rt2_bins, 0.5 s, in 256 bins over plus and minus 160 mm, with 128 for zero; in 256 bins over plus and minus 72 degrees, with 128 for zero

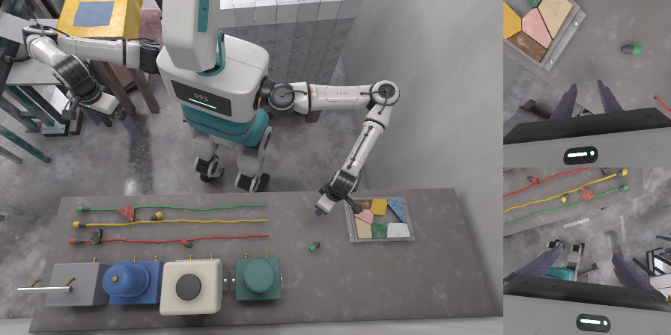R 330 -220 325, 0 0 -100, 0 -100 0, 128. L 240 506 68, 0 1 -100, 94 -33 0, 50. Camera 621 348 1120, -37 -13 -92, -37 93 2

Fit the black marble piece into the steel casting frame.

0 128 128 128 128 128 128 0 156 65 128 128 128 103 155
